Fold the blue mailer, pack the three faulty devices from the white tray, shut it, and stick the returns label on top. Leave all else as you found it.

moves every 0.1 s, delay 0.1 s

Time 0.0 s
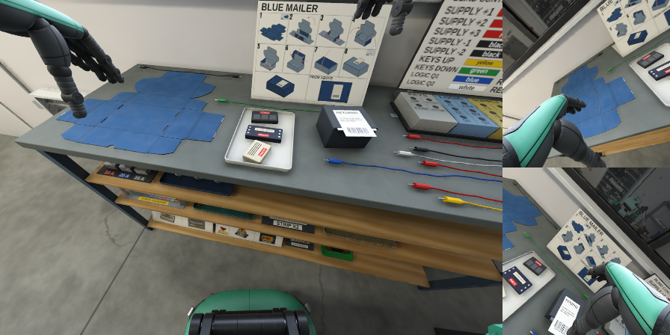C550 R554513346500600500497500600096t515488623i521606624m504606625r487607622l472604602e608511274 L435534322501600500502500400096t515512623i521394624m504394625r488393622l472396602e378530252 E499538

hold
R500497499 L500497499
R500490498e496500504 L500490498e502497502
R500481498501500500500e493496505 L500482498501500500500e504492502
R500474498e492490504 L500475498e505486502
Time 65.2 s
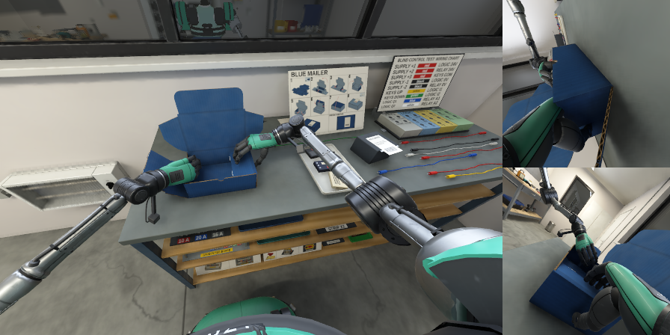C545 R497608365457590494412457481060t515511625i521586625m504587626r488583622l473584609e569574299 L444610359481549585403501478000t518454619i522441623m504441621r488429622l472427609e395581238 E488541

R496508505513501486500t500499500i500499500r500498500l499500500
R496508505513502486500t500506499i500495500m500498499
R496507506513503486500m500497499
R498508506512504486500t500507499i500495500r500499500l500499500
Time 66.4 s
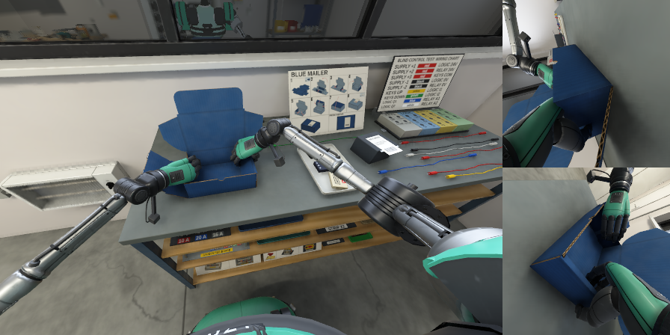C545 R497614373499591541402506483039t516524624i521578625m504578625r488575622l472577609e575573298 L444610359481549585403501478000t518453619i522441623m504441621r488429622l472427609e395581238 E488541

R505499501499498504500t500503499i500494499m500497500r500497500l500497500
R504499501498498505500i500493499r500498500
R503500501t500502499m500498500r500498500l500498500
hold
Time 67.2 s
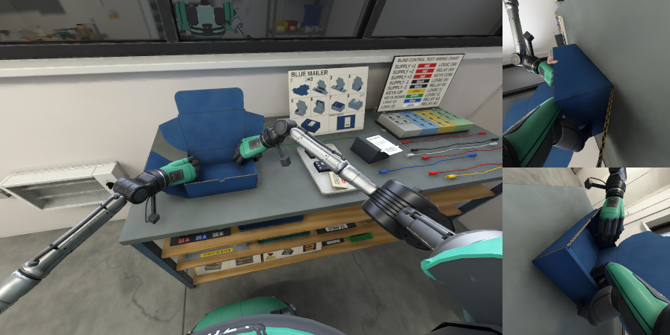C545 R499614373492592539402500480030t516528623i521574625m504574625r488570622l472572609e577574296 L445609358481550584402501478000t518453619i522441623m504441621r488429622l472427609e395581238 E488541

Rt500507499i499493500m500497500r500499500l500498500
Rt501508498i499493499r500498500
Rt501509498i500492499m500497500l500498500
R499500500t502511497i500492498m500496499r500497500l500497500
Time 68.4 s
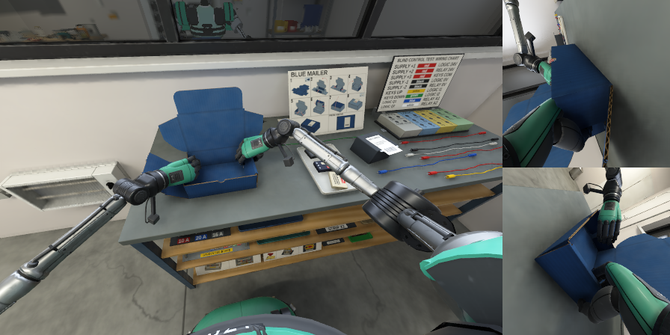C545 R499613373486591539403495477020t516534623i521570625m504569625r488566621l472567609e577574296 L444610359481549585403501478000t518453619i522441623m504441621r488429622l472427609e395581238 E488541

Rt502519493i500485496m500494498r500497499
R500499500t503521492i500484495m500493498l500499500
R500499501500500501500
Rt503523491i499483495m500493498r500497499
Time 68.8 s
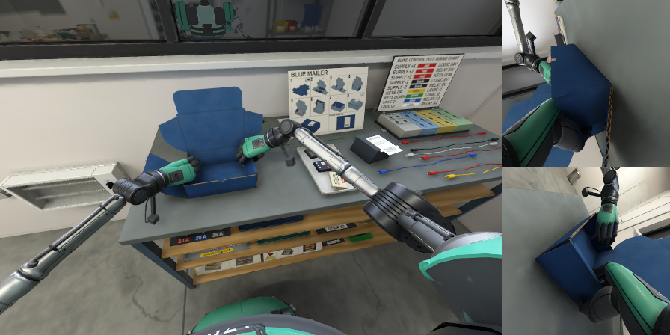C545 R499613373483591538403492476019t515534623i521569626m504567625r487565621l472565609e578575296 L444610359481549585403500478000t517453619i522441623m504441621r488429622l472427609e395581238 E488541

R500500500
R500500500499499501500t503524490i499484495m500493498r500497499l500499500
R500500500t503524490i499484495m500493498r501497499l500498500
Rt504525489i499484495m500493498r501497499
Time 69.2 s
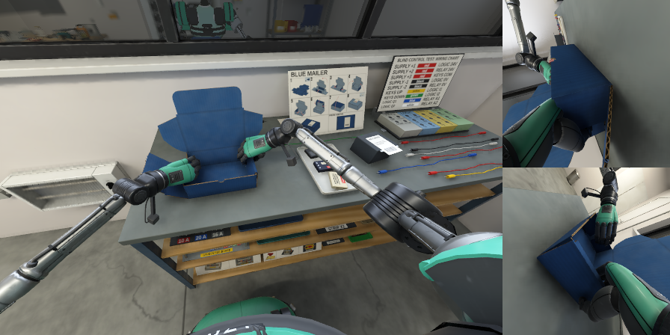C545 R500613373482591537403491476011t515538622i521564625m504564624r487564621l472564609e578575295 L444610358481549585402500478000t518453619i522441623m504441621r488429622l472427609e395581238 E488541

R499499500500500500500t504525489i499484495m500493498l500498500
Rt504525488i500485495m500493498r500497500l500498500
R499499500t504525488i500485495m501493498r500497500l501498500
Rt504526487i500484494m501492497r500496499l501497499
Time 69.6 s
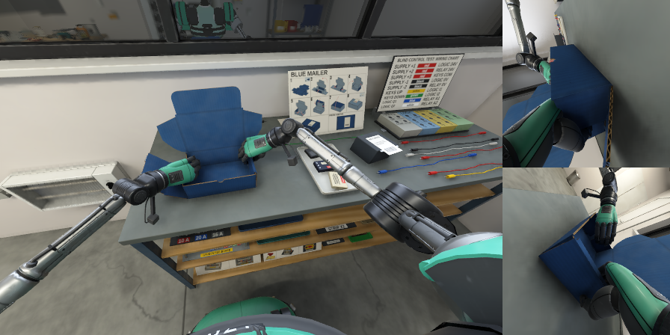C545 R500613373482591538403491476004t515542621i521560624m504561624r488562621l472563609e578575295 L444610358481549585402500478000t518453619i522441623m504441621r488429622l472427609e395580238 E488541

R499500500t505528486i499483494r500496499
Rt505529485i499482493m500491497r500495499
Rt505530483m500491496l500498500
Rt505531482i498481492
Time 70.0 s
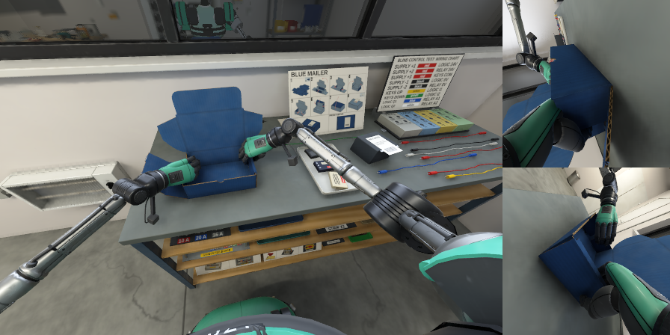C545 R501613373482591537404491475003t516542622i522560625m504560624r488561621l472562609e578575295 L444610358481549585402500478000t518453619i522441623m504441621r488429622l472427609e395580238 E488541

R499500500503501501500
R499501500509501502500
R499502500514501502500
R500502499516500503500t506531483r501494498l501497499
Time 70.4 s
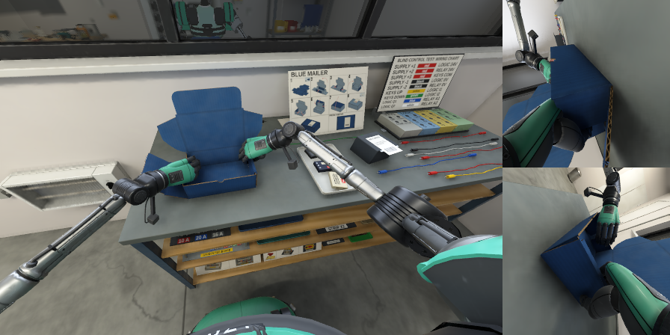C545 R501613373481587544404491475003t515542622i519560625m504560624r488561621l472562609e580576294 L444610358481549585402500478000t518453619i522441623m504441621r488429622l472427609e395580238 E488541

R500502499516500503500
R500503500516501503500
R500502500514501503500
hold
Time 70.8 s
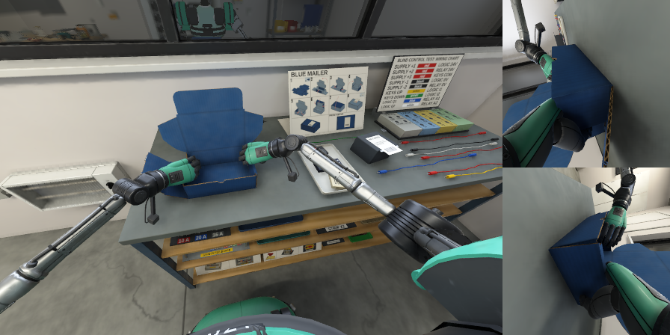C545 R501614373478576562404493474003t516541622i518559625m504560624r488560621l472561609e585579288 L444610358481549585402500478000t517453619i522441623m504441621r488429622l472427609e395581238 E488541

Rl499499500
hold
hold
R500502501t502526486i502485494m500493497l500498500
R500505501t500519491i502489496m500495498r500497499
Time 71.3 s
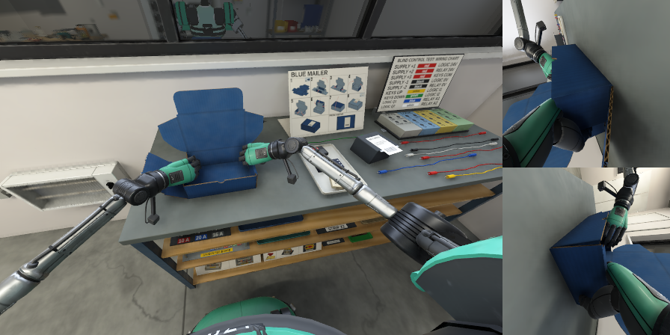C545 R501613373479574564403494475003t517541622i518559625m504560624r488560621l472561609e586580287 L444610358481549585403500478000t517453619i522441623m504441621r488429622l472427609e395581237 E488541

R500508501t499513495i501493498m500497499l500499500
R500510501t498509496i500496498m500498499r499498499
R500511500t498507498i500497499m500499500
R501512500t498506498i500498499r500499500
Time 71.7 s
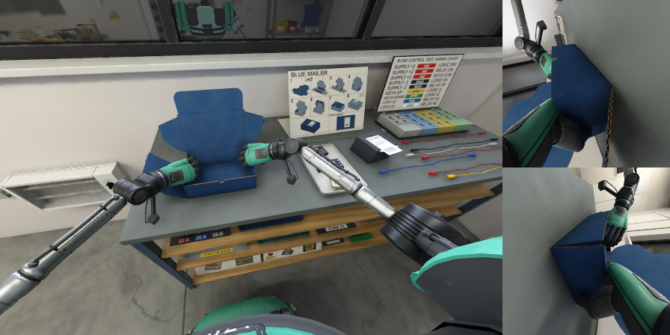C545 R500614373479574564403494475005t517540623i521559625m504560625r488560621l472561609e586580287 L444610359481549585403500477000t518453619i522441623m504441621r488429622l472427609e395581238 E488541

R501513501t498505499i500499500m500500499
R501514501t500505498i499497499m500500499l501499500
Rt500505499
R501514500t500504498
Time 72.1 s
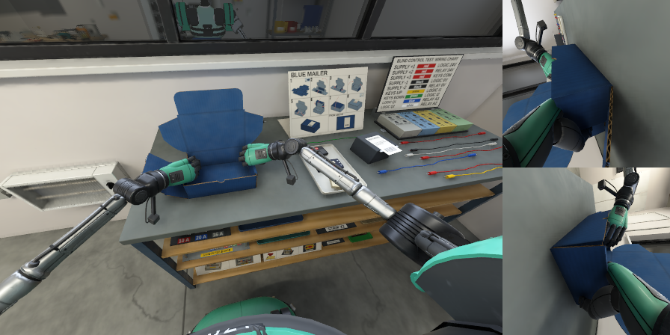C545 R500614374478574564403493475006t516539623i521560625m504561624r488560622l472561609e586581287 L444610359480549585403500477000t518453619i522441623m504441621r488429622l472427609e395581238 E488541

Rt500504499i500498500
R501514501
Rt500504499
R501514500
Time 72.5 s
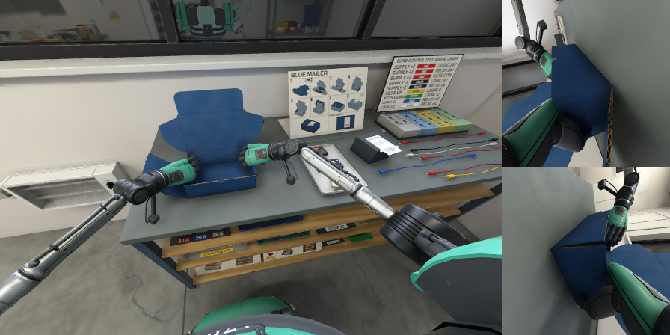C545 R500614374478574564403493475007t515538623i521559625m504561624r488560621l473560609e585581287 L444610359480550585403500477000t518453619i522441623m504441621r488429622l472427609e395581238 E488541

Rm500500501
hold
Rt501504499
hold
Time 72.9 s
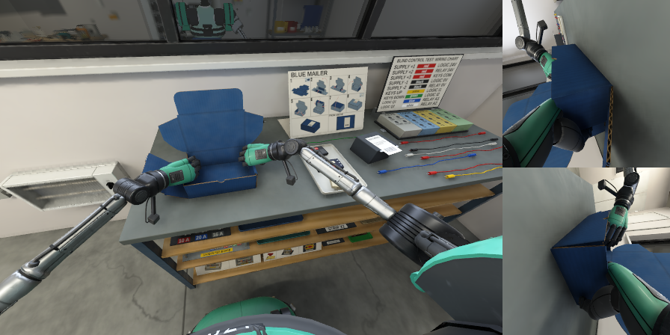C545 R500614374478574564403493475007t515538623i521559625m504561625r488560621l473560609e585581287 L444610359480550585403500477000t518453619i522441623m504441621r488429622l472427609e395581238 E488541

L499507500500500500500t502491495i500505498m500503499
L499503501496499499500t500499500i500501500m500501500
L499496500492498498500t500501500i500499500m500499500r500499500l500499500
L498484499489499497500t500501500i500498500m500498500r500498500l500498500
Ri500499499 L497472497486499496500t500501499i500498500m500498500r500497500l500497500
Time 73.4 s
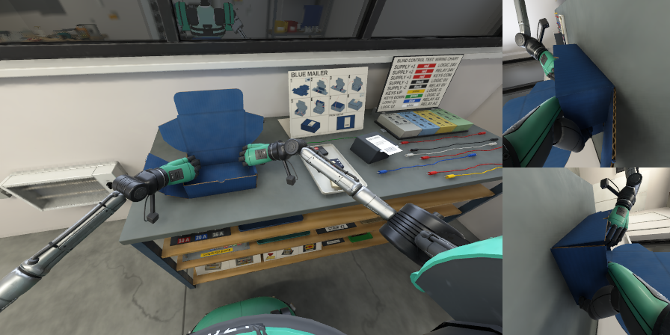C545 R500614374478574564403493475007t515538623i521559625m504561625r488560621l473560609e586581287 L444610358480556581403500476000t517455620i522440623m504440621r488429622l472427609e395580239 E488541

Ri500498499m500499500 L496465494485499495500t500502500i500497500m500498500r500497500l500497500
L494464491484499494500t499515503i500490502m500490502r500492500l500493500
L491464491485499493500t498524504i500483502m500483503r500488500l500488500
L486468491485498491500t498528504i499479502m500480503r500485500l501488500
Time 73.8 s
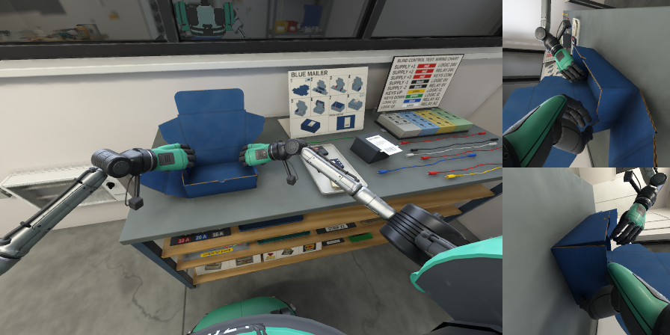C545 R500614374478574564403493475007t515538623i521559625m504560625r488560621l473560609e586581286 L442597354484572567403502475010t517460620i522435624m504435622r488424622l472422609e392574244 E488541

L478475490484497490500t499521502m500485501r500489500l501492499
L472484489484497489500t500513501i499493500m500493501r500496500l501498500
L467491489484497489500t500506500i500499499m500498500r500501500l500499500
L465497488484497489500i500501500r500503500l500501500
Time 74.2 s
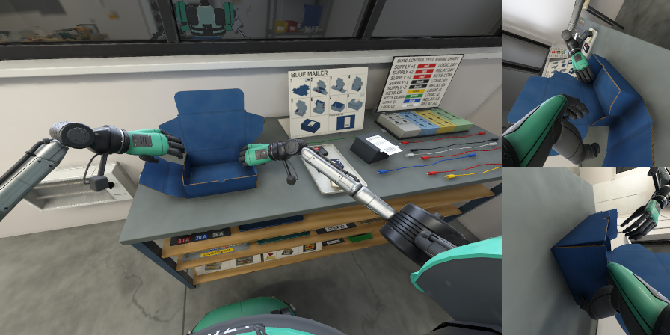C545 R500614374478574564403493475007t515538623i521559625m504560625r488560621l473560609e586581286 L434587348493587549405509471059t515489624i521414626m504415625r488409622l473409609e388567245 E488541

L463498488485497489500r500504500l499501500
L462499488485497489500l500502500
L462500488484497489500
L462504488485497489500
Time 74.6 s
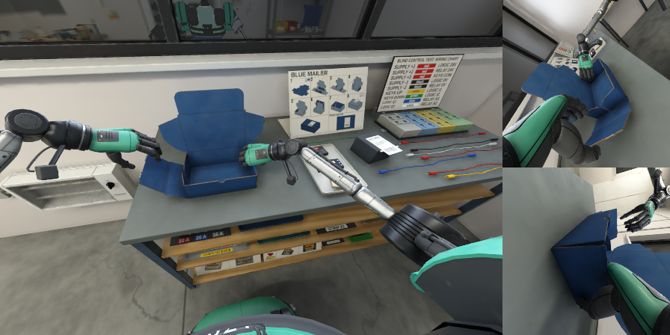C545 R500614374478574564403493475007t515538623i521559625m504560625r488560621l473560609e586581286 L420585342506595530408517465061t515491624i521415626m504415625r488413622l472411609e385564243 E488541

L462509488488496489500
L465518489491495490500
L473527492496494492500
L486532496500495494500
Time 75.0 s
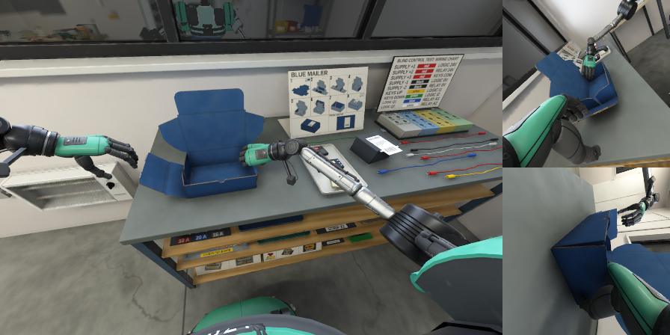C545 R500614373478574564403493475007t515538623i521559625m504560625r488560621l473560609e586581286 L405589336521597514414525456061t515491624i521415626m504415625r488414622l473412609e384563241 E488541

L500532501502498496500
L511523505502502496500
L519507510502505496500
L524493513502506496500
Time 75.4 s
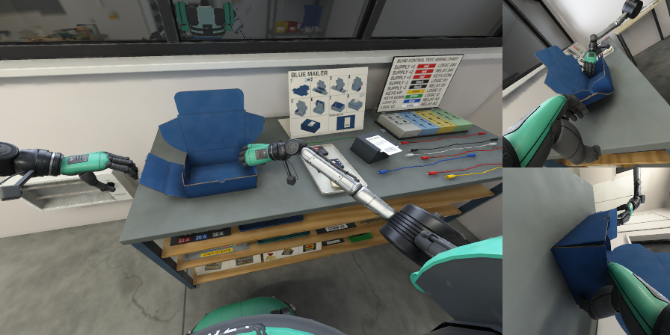C545 R500614374478574564403493475007t515538623i521559625m504560625r488560621l473560609e586581286 L403600335529594516417533454061t515491624i521415626m504415625r488414622l473412609e386568239 E488541

L527487515502507496500
L528487515502507495500
L528487516502507495500
L528487516502507496500
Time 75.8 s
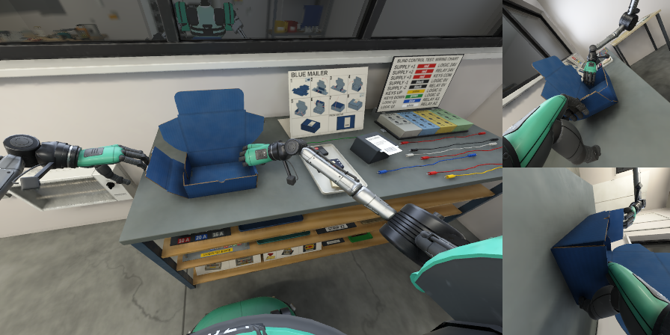C545 R500614374478574564403493475007t515538623i521559625m504560625r488560621l473560609e586581286 L414596340536592516416540464061t515491624i521415626m504415625r488414622l473412609e390569246 E488541

L528487516501508497500
L528490515500508498500m500500501
L528493515500507498500
L528497513500506499500e511497517
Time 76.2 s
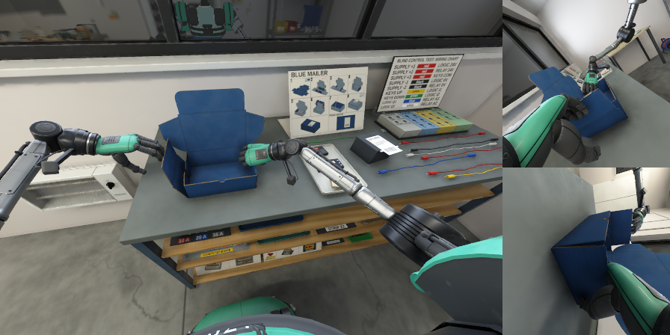C545 R500614374478574564404493475007t515538623i521559625m504560625r488560621l473560609e586581286 L426590346542590513414544474061t515491624i521415626m504415625r488414622l473412609e395569256 E488541

L528502512500505499500m499499500e511498514
L527507510500504499500
L525512509
L523515508501501499500
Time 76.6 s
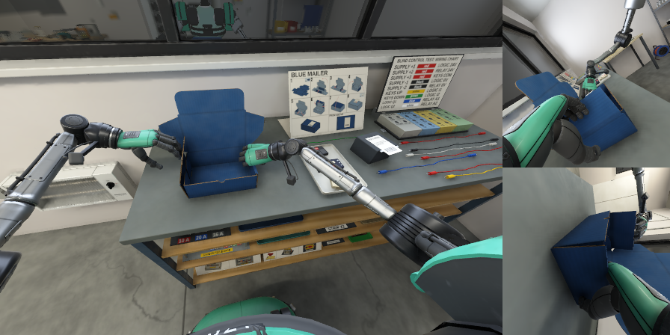C545 R500614374478574564404493475007t515538623i521559625m504560625r488560621l473560609e586581286 L437591350545589510413546481061t515491624i521415626m504415626r488414622l473412609e400569262 E488541

L520518506m501500499
L517520505500500499500i500498499
L514522505500500499500
L511522505500500499500
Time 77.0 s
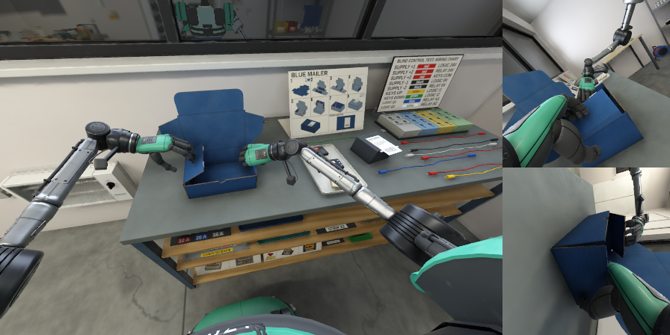C545 R500614374478574564403493475007t515538623i521559625m504560625r488560621l473560609e586581287 L446597352546588510414547482060t515491624i521417625m504415625r488414622l473412609e405572264 E488541

L507523505i500499500m500499501
L504519504m500499501
L502511503i500501501
L500504502
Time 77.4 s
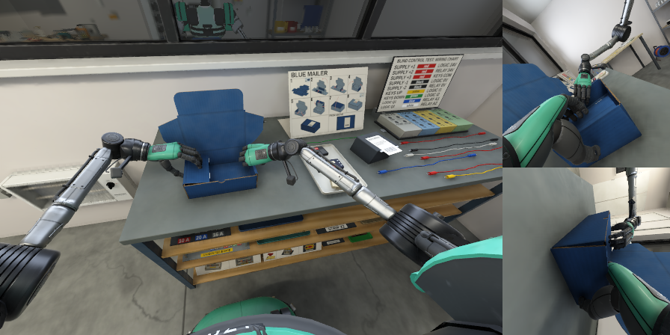C545 R500614374478574564403493475007t515538623i521559625m504560625r488560621l473560609e586581286 L449605353548587510414549482062t515491624i521414625m504414625r488414622l473412609e408574265 E488541

hold
Lm499501501
L501503503501500503500t500494500i499500500m499500500r500505500l500506500
L502506505503499510500
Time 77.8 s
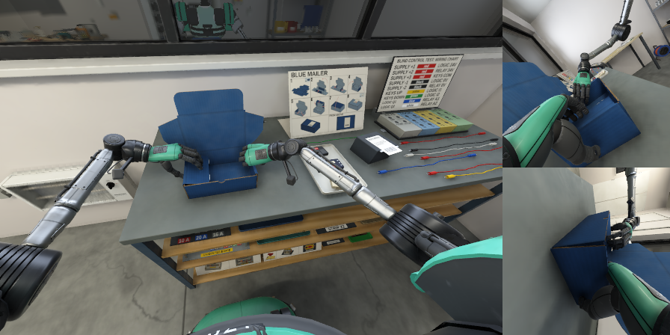C545 R500614374478574564403493475007t515538623i521559625m504560625r488560621l473560609e586581287 L449606353547587511414549482062t515491624i521414626m504414625r488414622l473412609e408574265 E488541

L502508507505499515500r500505500l500506500
L502509507506499517500t500496500i500499500r500505500l500506500
L502508508506498518500t500496500m501500500r500505500l500506500
L501509508506498519500r500500499l500506500
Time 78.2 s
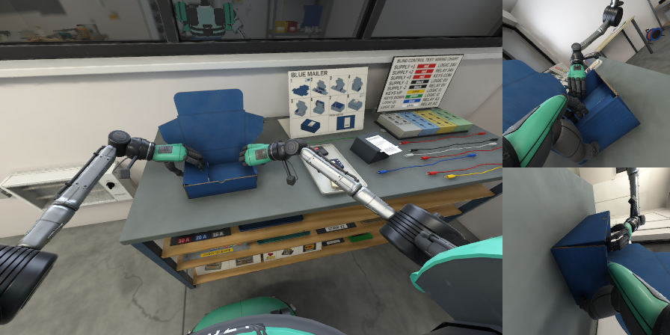C545 R500614374478574564403493475007t515538623i521559625m504560625r488560621l473560609e586581287 L449608355531594517407534484057t515485624i521413625m503414625r488420622l473420609e407574264 E488541

L500509508506497519500t500497500r500499500l500505500
L500508508506496518500t500497500i501500500l500505500
L499507508506496517500i501500500l500505500e493495499
L498505508507496515500t499497500i500501500l500505500e494494499
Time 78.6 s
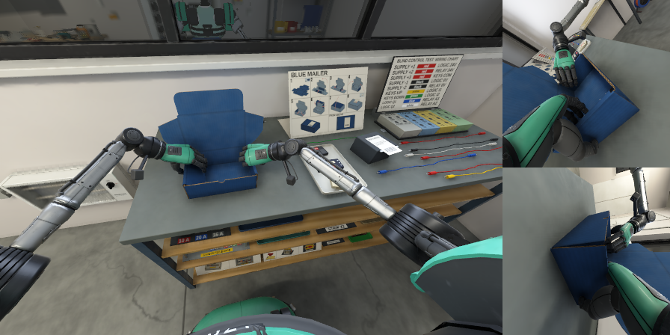C545 R500614374478574564403493475007t515538623i521559625m504560625r488560621l473560609e586581287 L448612358504596526402509481054t516481624i521411625m504414625r488420622l473428609e405573264 E488541

L497504507507497513500i499501500l500505500e495497498
L497503507508497509500t500497500l500505500
L496503505506499505500t500497500l500505500
L495501504504500500500i500501500l500505500
